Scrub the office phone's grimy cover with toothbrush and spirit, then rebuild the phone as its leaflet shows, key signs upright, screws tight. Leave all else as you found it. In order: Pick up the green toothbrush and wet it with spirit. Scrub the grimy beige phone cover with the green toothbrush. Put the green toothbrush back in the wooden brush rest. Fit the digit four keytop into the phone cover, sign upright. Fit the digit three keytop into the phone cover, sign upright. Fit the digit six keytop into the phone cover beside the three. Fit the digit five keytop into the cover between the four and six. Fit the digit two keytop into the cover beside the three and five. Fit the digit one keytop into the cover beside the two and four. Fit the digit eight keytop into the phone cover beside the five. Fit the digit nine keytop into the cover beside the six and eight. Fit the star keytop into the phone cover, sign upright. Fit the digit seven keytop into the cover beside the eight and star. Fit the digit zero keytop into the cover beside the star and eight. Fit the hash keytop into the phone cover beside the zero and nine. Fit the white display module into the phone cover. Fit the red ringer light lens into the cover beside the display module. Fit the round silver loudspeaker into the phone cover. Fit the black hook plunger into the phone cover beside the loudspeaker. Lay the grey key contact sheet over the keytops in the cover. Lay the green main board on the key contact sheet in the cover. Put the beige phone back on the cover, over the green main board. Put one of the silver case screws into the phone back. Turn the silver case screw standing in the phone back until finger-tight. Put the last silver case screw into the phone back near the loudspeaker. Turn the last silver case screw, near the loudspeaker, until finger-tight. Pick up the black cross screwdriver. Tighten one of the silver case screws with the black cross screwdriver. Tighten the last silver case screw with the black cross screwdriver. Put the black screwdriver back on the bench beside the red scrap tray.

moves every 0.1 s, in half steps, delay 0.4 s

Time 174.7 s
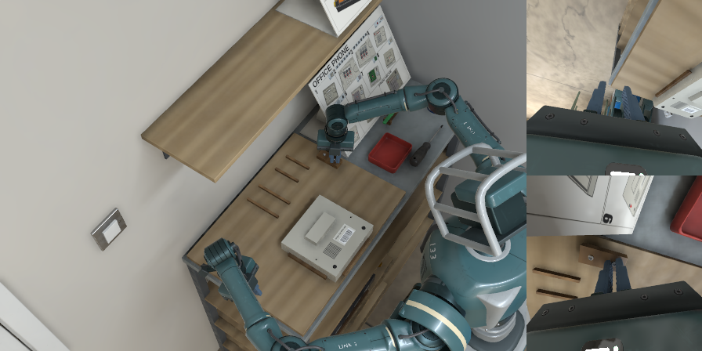C555 R525901538500600502599500487008e597825532 L463875409530594485545500590030e486826354

R483454423500462500500
R479478397500450500500
R476496381500442498500
R475502376500440498500e451492469
R475502376500438500500e449488463
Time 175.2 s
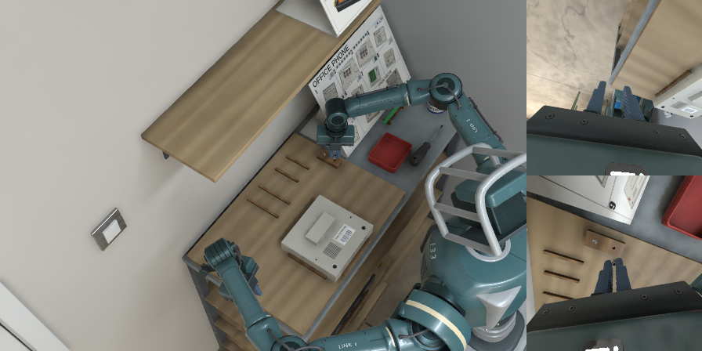C555 R523889533500600502600500496008e597818531 L463875409530594485545500590030e486826353

R475500376498438500500
R473500376498440500500
R473500376498440500500e438504446
R474500378500440500500e441502441
R475500376500438500500e441504432
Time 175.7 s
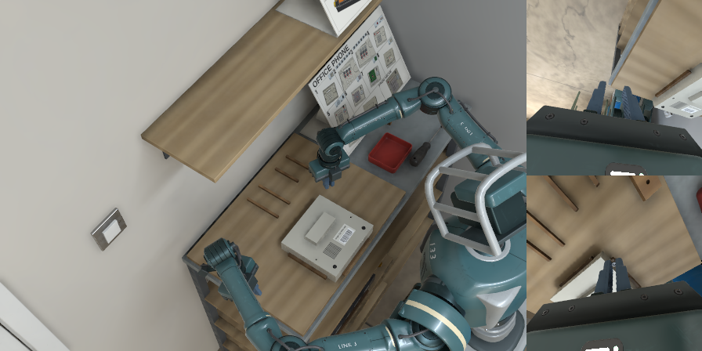C555 R516886502500600502588499548008e586815524 L463875409530594485545500590030e486826354

R476500383500442500500e445510431
R475500393498448500500e451510431
R482506419498460500500e464514446
R490514449500476500500e478516467
R495516476500488502500e489508483
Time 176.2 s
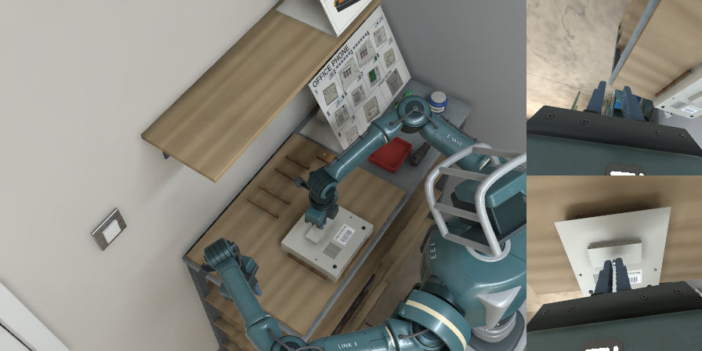C555 R509886467500600502547498588008e570816508 L463875409530594485545500590030e486826354

Re497502495
hold
hold
hold
R502508500
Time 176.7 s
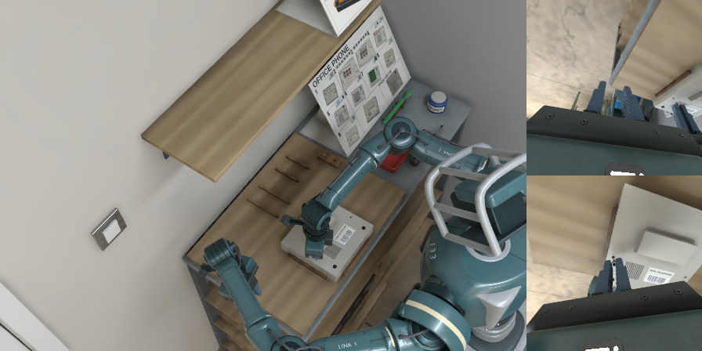C555 R505889448500600501516499599008e561819496 L463875409530594485545500590030e486826354

R502516498
R502516498
R502510500
R500508500
R500508500
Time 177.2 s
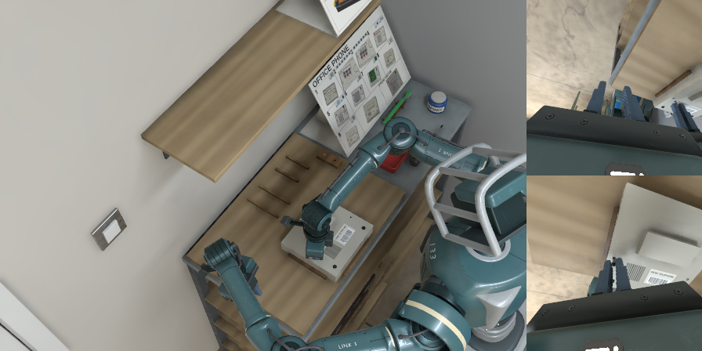C555 R505890448499600501516499599008e561820496 L463875409530594485545500590030e486826354

R500506500
R500506500
R500506500
R500508500
R500508500
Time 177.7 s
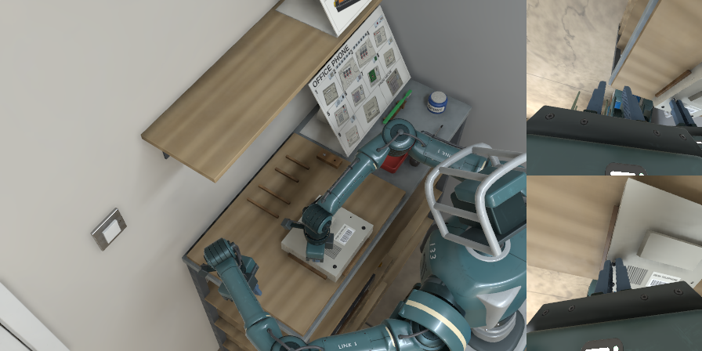C555 R505893448500600501516499599008e560822496 L463875409530594485545500590030e486826353

R500506500
hold
hold
R500504500500546500500
R500504500500594500500e499488494
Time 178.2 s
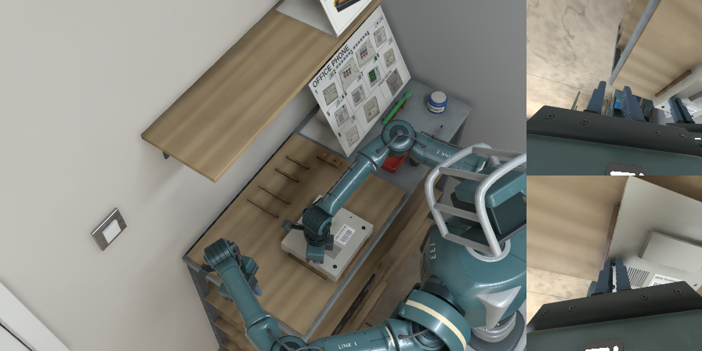C555 R505894448499600501516499599008e560823496 L463875409530594485545500590030e486826353

R500504500500610500500
R500504500500612500500e500482490
R500504500500612500500
R500504502500614500500e499484487
R500504502500614500500
R500504502500614500500e499480485
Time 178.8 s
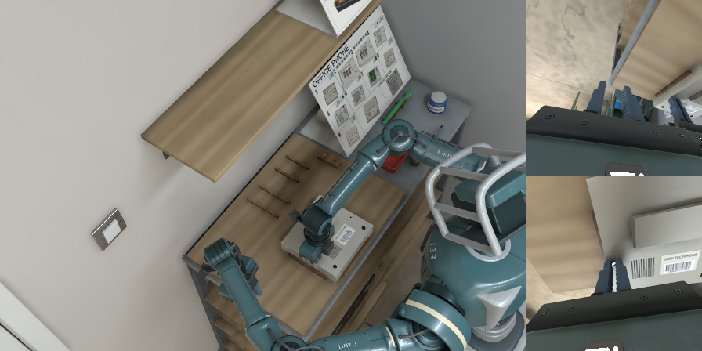C555 R505894448499600501565499576008e560821495 L463875409530594485545500590030e486826354

R500504502500612500500
R500504502502612498500
R499504504502612498500e499484484
R501504504500612500500
R501504504502612500500e501480484
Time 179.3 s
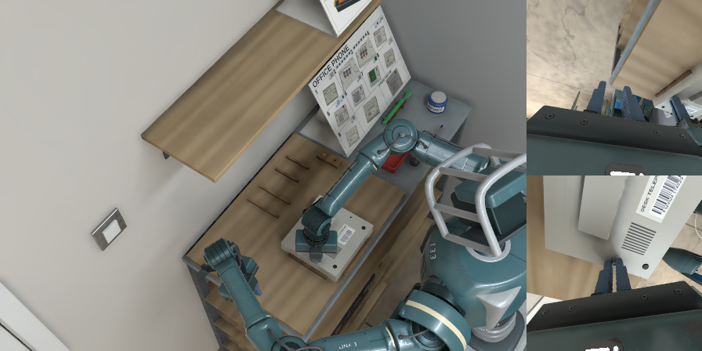C555 R505894448499600501600501491008e560816492 L463875409530594485545500590030e486826353

R501504504502612500500e500492492
R501504504502612500500
R501504504500612500500e500502502
R501504504500612500500
R501504504502612500500e499506504
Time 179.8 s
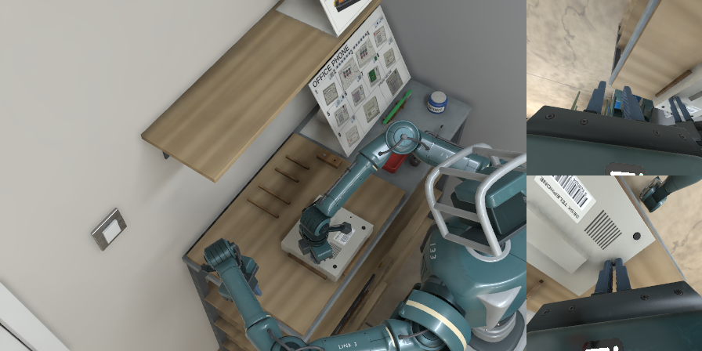C555 R504894448501600502531501405008e560811488 L463875409530594485545500590030e486826353

R502504502502612500500
R502504502500614500500e502500502
R502504502500612500500
R502504502500612500500e500500502
R502504502502614500500
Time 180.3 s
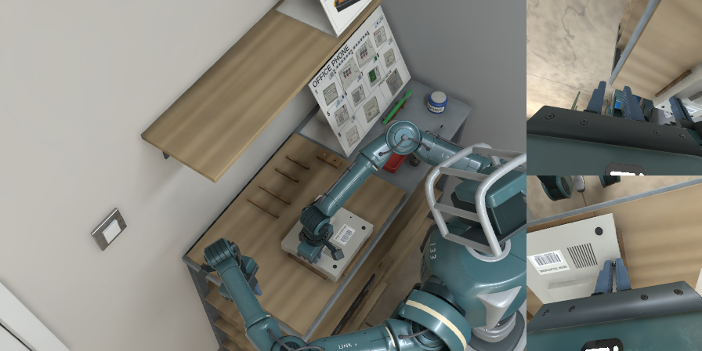C555 R504894448501600501433502426008e560811488 L463875409530594485545500590030e486826354

R502504502502604500500
R502504502502564500500
R502504502500524500500
hold
hold
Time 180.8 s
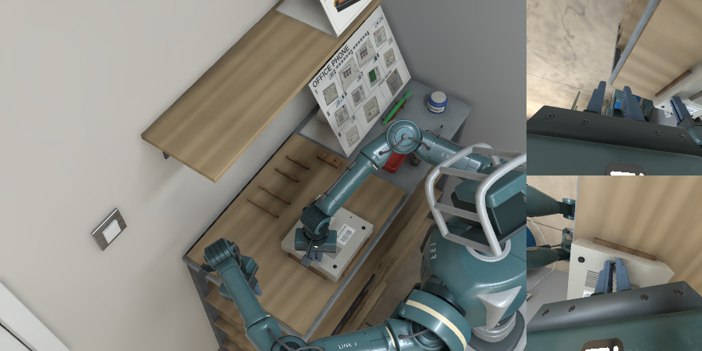C555 R505894448501600500403500523008e561810488 L463875409530594485545500590030e486826354

R502506502500452498509
R500506502500406498500e497524514
R498504502500390500500
R498502500500388500500e497522514
R500502498500386500500
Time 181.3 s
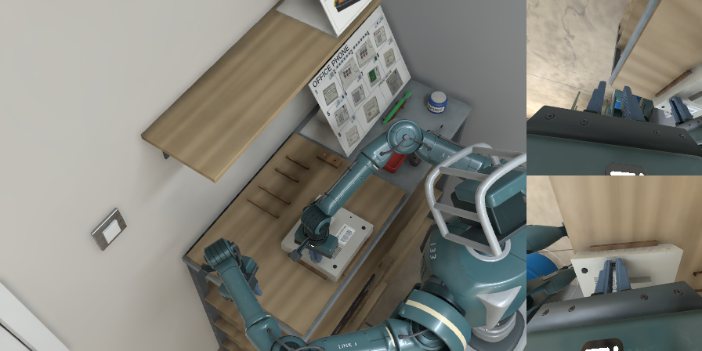C555 R505894448500600500413500549008e561808487 L463875409530594485545500590030e486826353

R500502498500388500500e498518510
R500502498500388498500
R500502498500386498500
R500502498498386498500e498518508
R500502498500388498500
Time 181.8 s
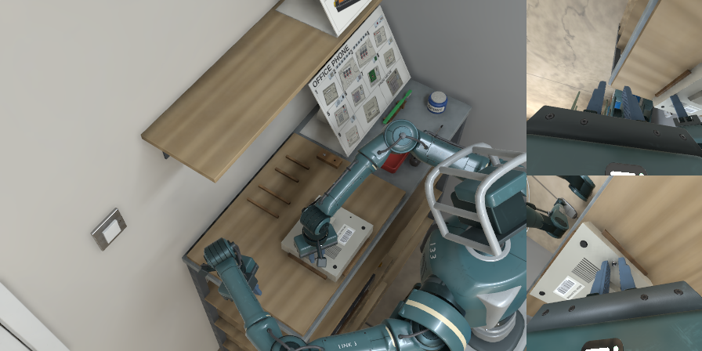C555 R504895449501600501406501465017e560815491 L463875409530594485545500590030e486826354

R500502498500388500500
R500502498500388500500e500516508
R500502500500386500500
R502502498500386498500e501508504
R502502500500388498500
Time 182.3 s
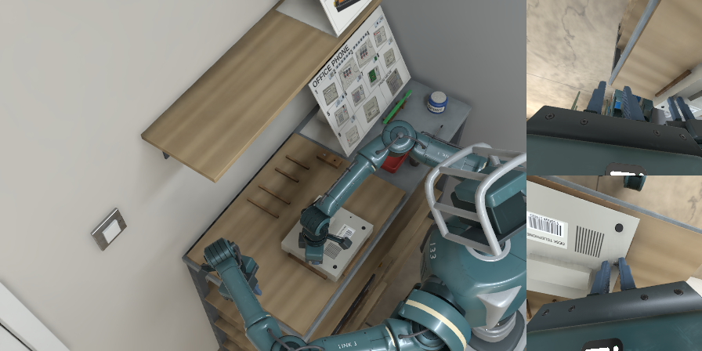C555 R504895448501600502497502400017e560820493 L463875409530594485545500590030e486826354

R500502500500388500500
R502500500500388500500e499510504
R502500500502388500500
R500500500500388500500
R500500502500388500500e499512504
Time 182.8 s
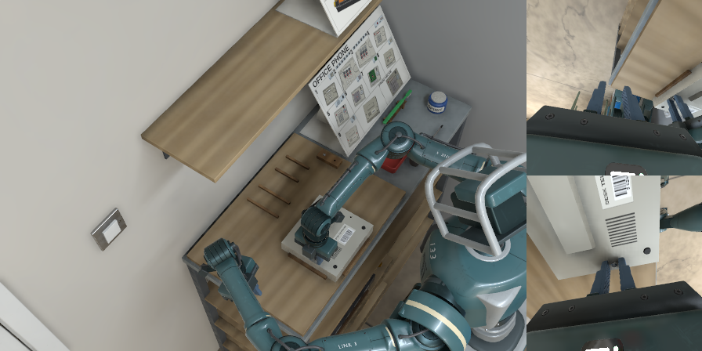C555 R504895448500600502586501449017e560824495 L463875409530594485545500590030e486826353

R500500502500388500500
R500500502500388500500e501508504
R500500500500388500500
R500500500500388500500e498506500
R500500500500388500500
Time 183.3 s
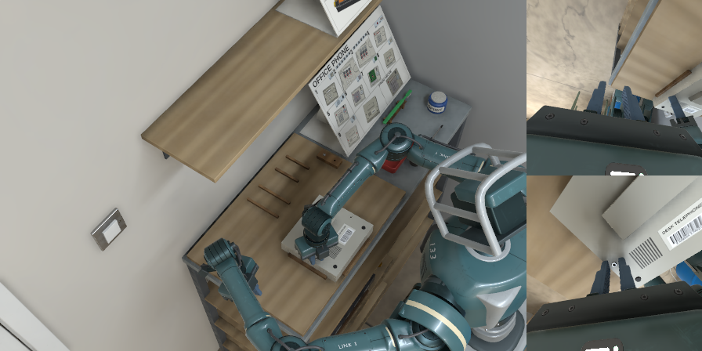C555 R505895448500600501591500541017e560827497 L463875409530594485545500590030e486826353

R500500502500396500500
R500500500500434500500
hold
R500500500
Re498494498
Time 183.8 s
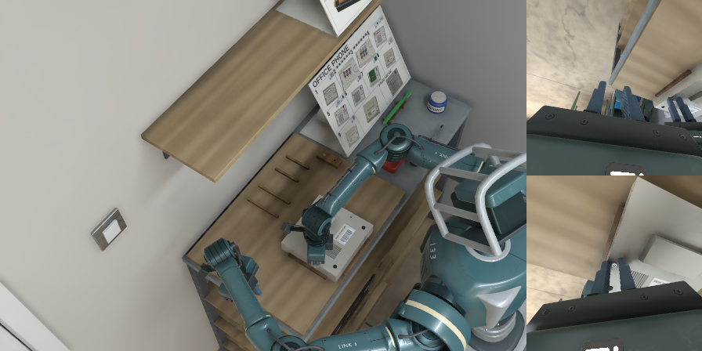C555 R505895448500600501497499600017e560830498 L463875409530594485545500590030e486826353

hold
R500500500500500500500
R500502500500508500491
R500500498500548500500
R500500498500590500500e500492498
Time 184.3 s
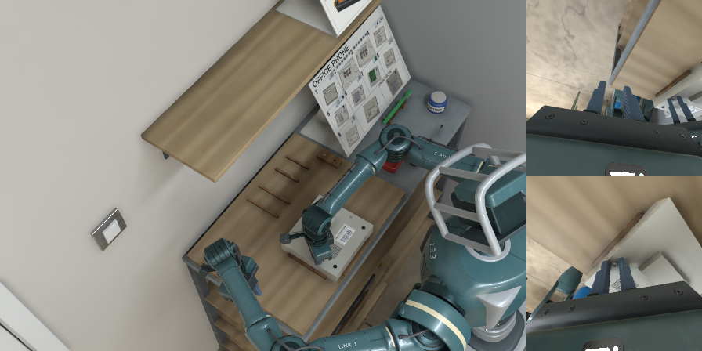C555 R505895448500600501469499595017e560830498 L463875409530594485545500590030e486826354

R500500498500608500500
R500500498500610500500e499490496
R500500498500612500497
R500500500500612500500e499490496
R500500500500612500500
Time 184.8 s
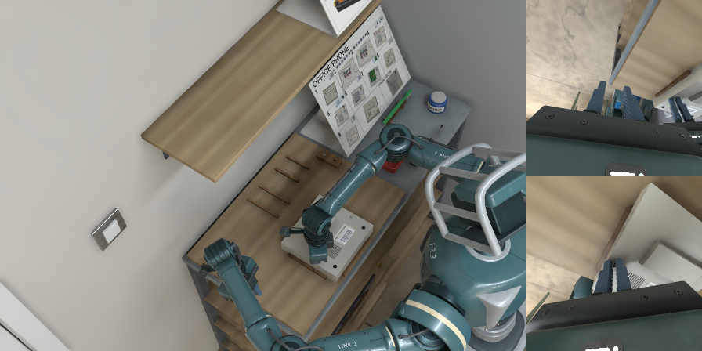C555 R505895448500600501504499600008e560829498 L463875409530594485545500590030e486826354

R498500500502612500500e499488494
R498502500502614500500
R498502500502614502500e499486494
R500502502500612502500
R500502502500612500500e499486494
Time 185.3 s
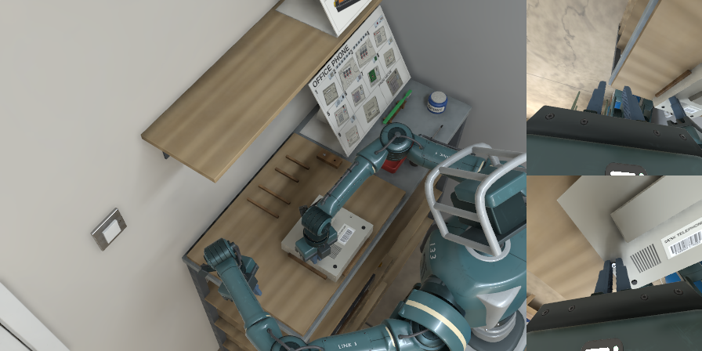C555 R505895448500600501589499546008e560827497 L463875409530594485545500590030e486826353

R500502502502612500500
R500502502502612500500
R500502502500614500500e500486492
R500502502500612500500
R500502502502612500500
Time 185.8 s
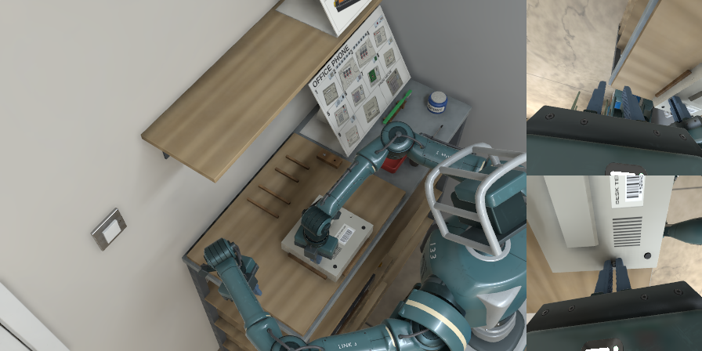C555 R505895448500600501583501444008e560824495 L463875409530594485545500590030e486826353

R500502502502614500500e502482492
R500502502500612500500
R502502502500612500500e502480492
R502502502500614500500
R502502502502612500500
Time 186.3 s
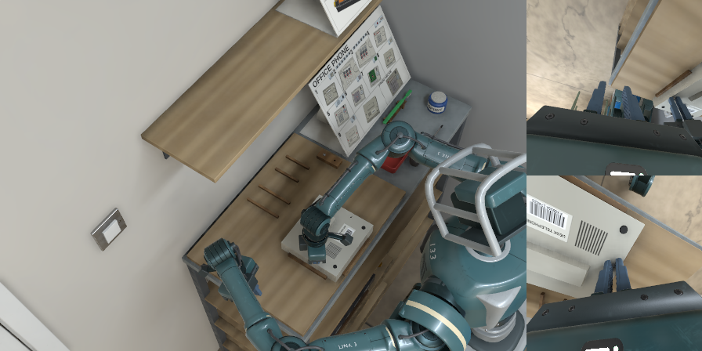C555 R504895448501600502491502400008e560820494 L463875409530594485545500590030e486826353

R502502502502612500500e501480486
R502504502500612500500
R502504502500614500500e502476482
R502504502500606498500
R502504502502564498500
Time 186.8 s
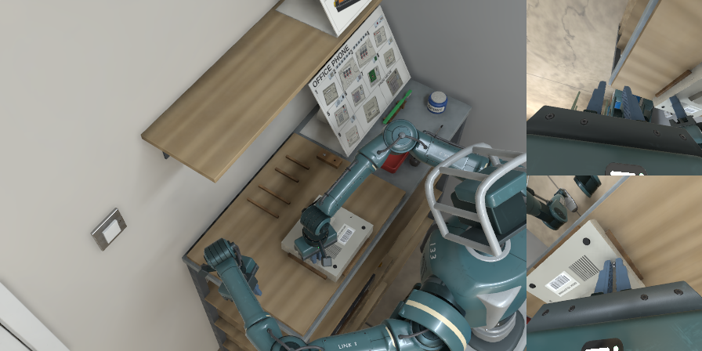C555 R505895448501600501413501451008e560815492 L463875409530594485545500590030e486826354

R502504502500522500500
R502504502500504500500
hold
hold
R502502502500450498509
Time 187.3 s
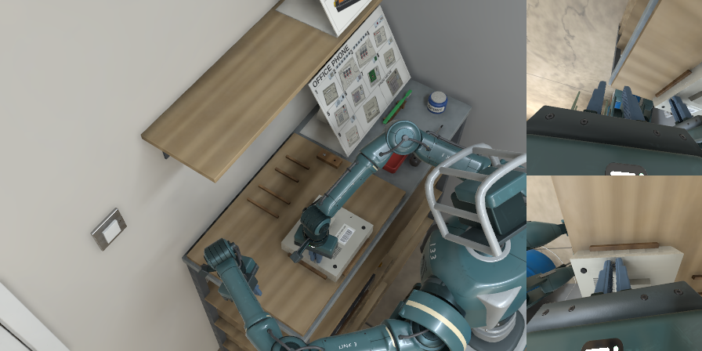C555 R505895448500600501412500548008e561810487 L463875409530594485545500590030e486826353

R501502504500404498500e497518514
R500502502500388500500
R498502498500386500500
R499502496498386498500e498522510
R498502498498386498500
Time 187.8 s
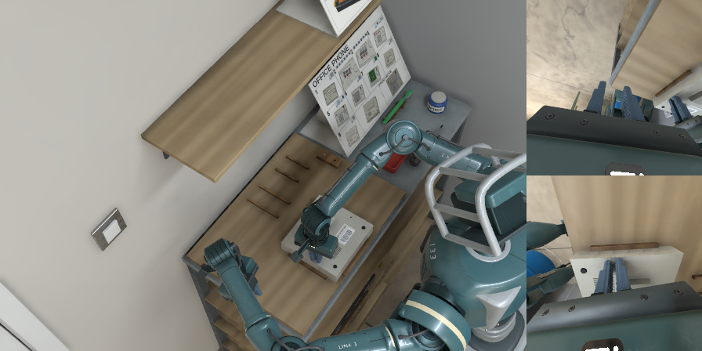C555 R505895448501600501407500537011e561811488 L463875409530594485545499590030e486826354

R498502498500388498500
R500502498500388500500e498518508
R500502498498388500500
R500502498500386498500e499516506
R500502498500386498500
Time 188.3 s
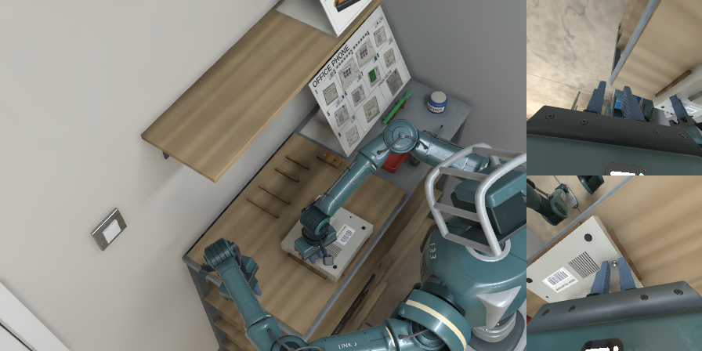C555 R504895448501600501423501437017e560816492 L463875409530594485545500590030e486826354

R500502498500388498500e501514506
R502502500500388500500
R502502500500388500500e501510506
R502502498500388498500
R500502498500388498500
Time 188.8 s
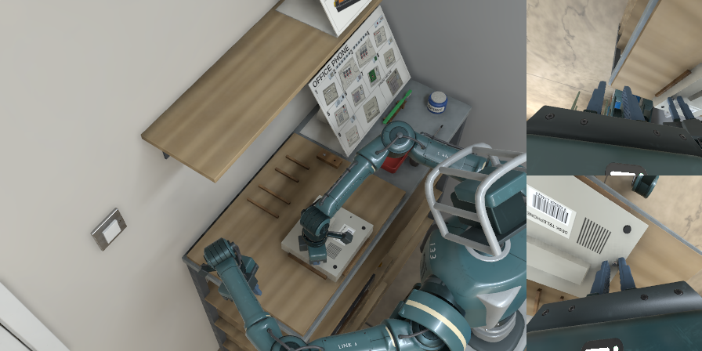C555 R504895448501600502518502402017e560821494 L463875409530594485545500590030e486826353

R502500500500388500500e501510506
R502500502500386500500
R500500500500388500500
R500500500500388500500e501508504
R500500502500388500500
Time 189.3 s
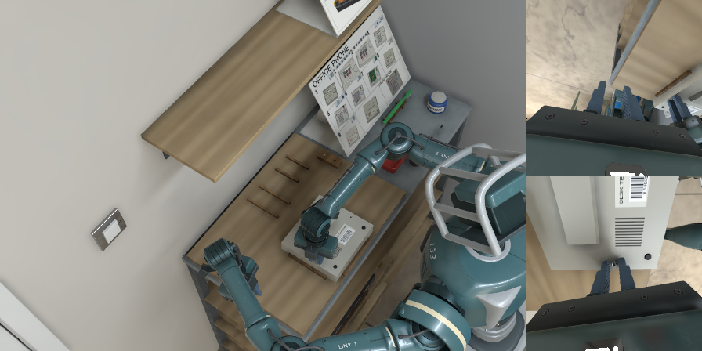C555 R504895448500600502595500468017e560825496 L463875409530594485545500590030e486826353

R500500500500388500500e500506502
R500500500500388500500
R500500500500388500500
R500500502500388500500e500508502
R500500502500396500500
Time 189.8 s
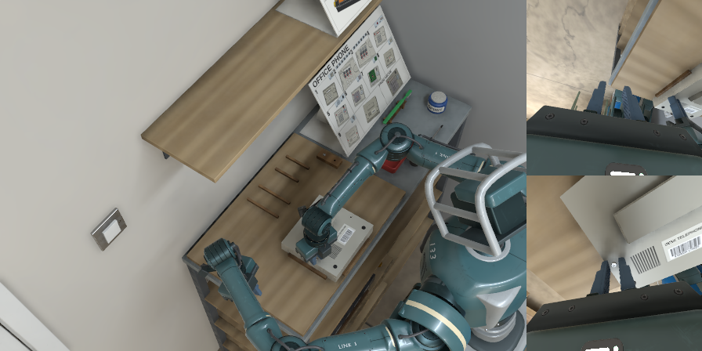C555 R505895448500600501574499568017e560828497 L463875409530594485545500590030e486826354

R500500500500434500500
hold
hold
R500500500500500500500
hold
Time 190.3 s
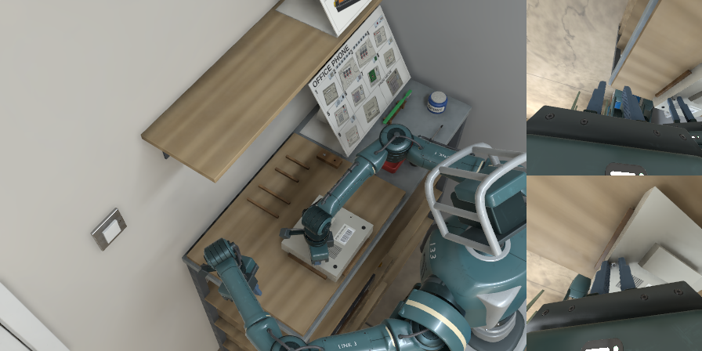C555 R505895448500600501478499598017e560830498 L463875409530594485545500590030e486826354

hold
R500500500500548500491e502492500
R500500500500596500500
R500500498500610500500e499490496
R500502500500612500500
R498502500500612500500e499492496
R498502500500612500497
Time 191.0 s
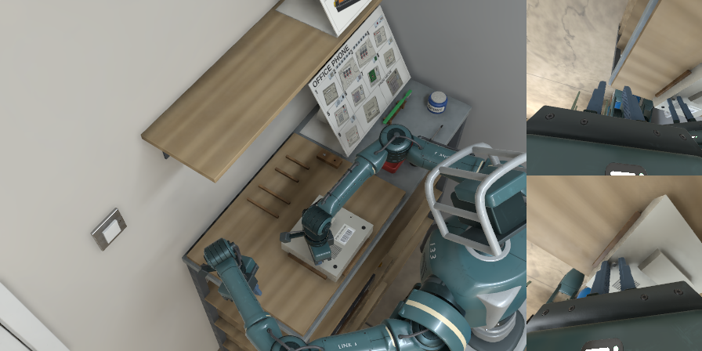C555 R505895448500600501483499598014e560830498 L463875409530594485545500590030e486826353

R498502500500612500500e501486496
R498502500502612500500
R498502500502612500500
R498502500500612502500e500492498
R498502500500612502500
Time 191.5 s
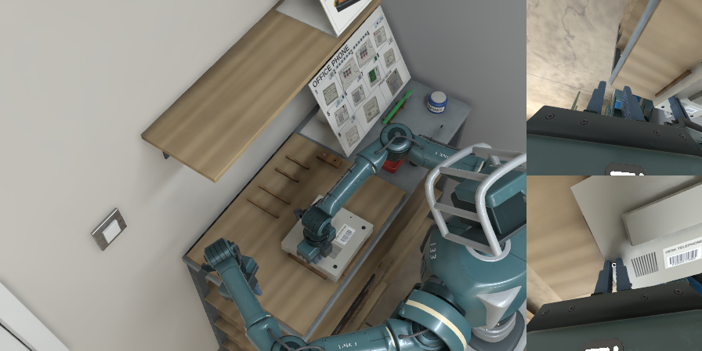C555 R505895448500600501577499563008e560828497 L463875409530594485545500590030e486826354

R498502502500612500500e499488494
R500502502500614500500
R500502502502612500500e500484492
R500502502502612500500
R500502502502612500500
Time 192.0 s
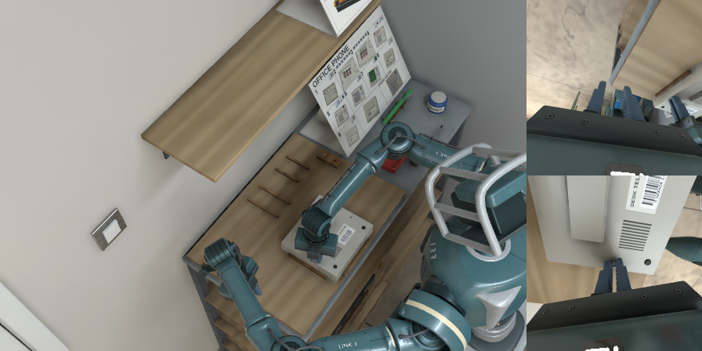C555 R505895448500600502593501463008e560825496 L463875409530594485545500590030e486826354

R500502502500612500500e501484494
R500502502500614500500
R500502502502612500500
R502502502502612500500e500482490
R502502502502612500500
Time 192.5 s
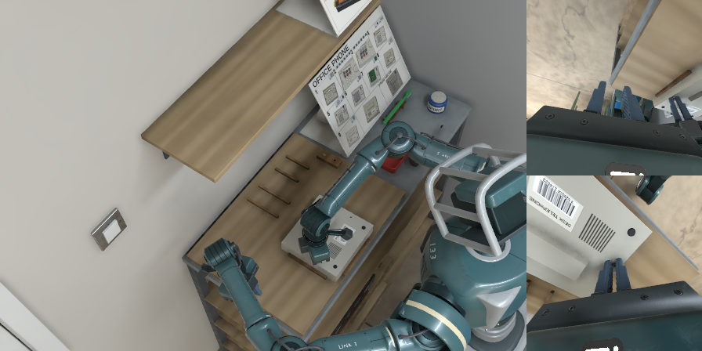C555 R504895448501600502513502401008e560821494 L463875409530594485545500590030e486826353

R502502502500612500500e502480490
R502502502500612500500
R502504502502614500500e501478486
R502504502502612500500
R502504502500604500500e501478484
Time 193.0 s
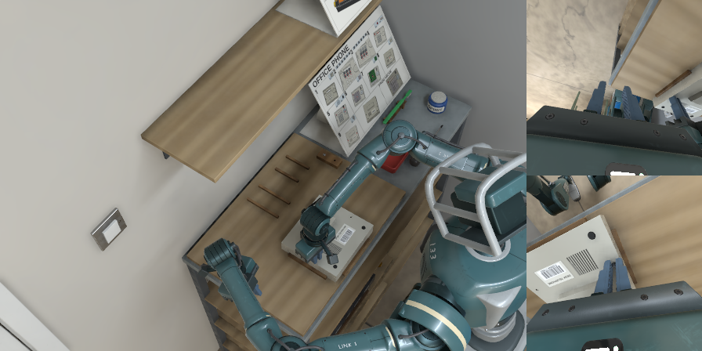C555 R504895448501600501419502441008e560817492 L463875409530594485545500590030e486826353

R502504502500566500500
hold
hold
hold
R502502502500452498509
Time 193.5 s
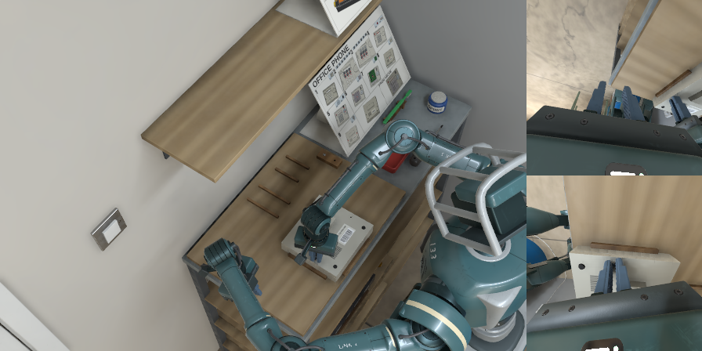C555 R505895448500600500405500532008e561810489 L463875409530594485545500590030e486826354

R502502502500404498500
R500502502500386500500e497522514
R498502498500386500500
R498502498500386498500
R500502498500388498500e496522507
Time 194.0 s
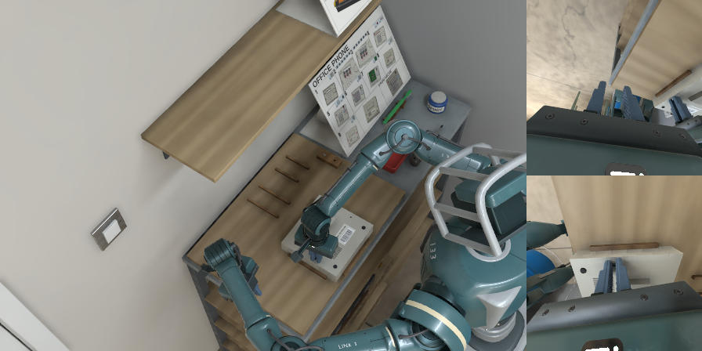C555 R505895448501600501407500537010e561811489 L463875409530594485545500590030e486826353

R500502498498388498500
R501502496498386498500e497518505
R498502498500386500500
R499502496500388500500
R500502498500388498500e499514504
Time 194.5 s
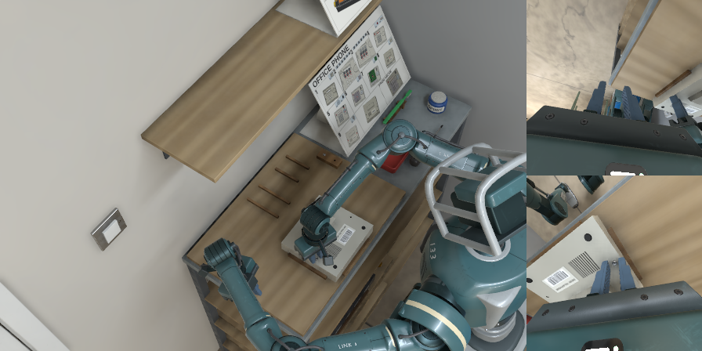C555 R504895449501600502422502437017e560817492 L463875409530594485545500590030e486826354

R502502500500388498500
R502502500500386500500e499514506
R502502500500386500500
R502502500500388500500e499510504
R500500498500388498500
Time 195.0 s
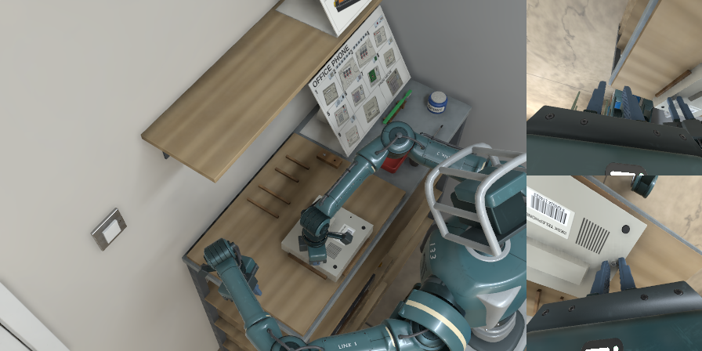C555 R504895448501600502518502402017e560822494 L463875409530594485545500590030e486826353

R502500500500388498500
R500500500500388500500e501506504
R500500500500388500500
R500500500500388500500
R500500502500388500500e503508507
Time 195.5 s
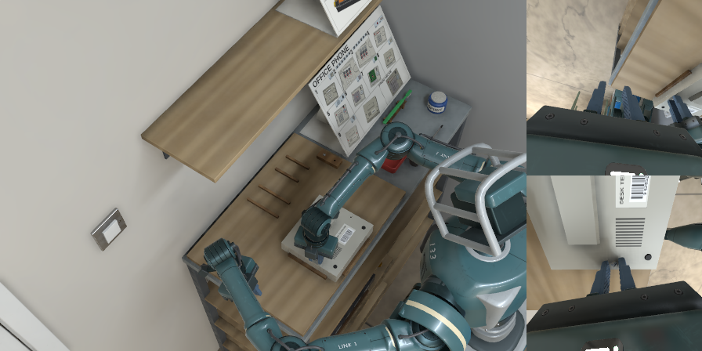C555 R505895448500600502595500468017e560825496 L463875409530594485545500590030e486826353

R500500502500388500500
R502500500500388500500
R500500500500388500500e500506502
R500500500500388500500
R500500500500396500500
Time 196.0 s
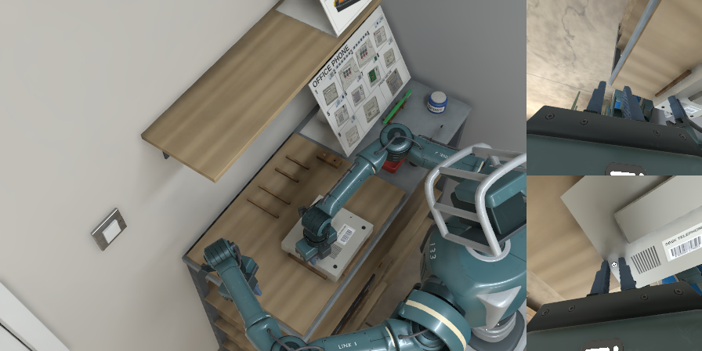C555 R505895448500600501574499568017e560828497 L463875409530594485545500590030e486826353

R500502500500436500500
R500500500500476500500
hold
hold
R500500500500548500491e500490498
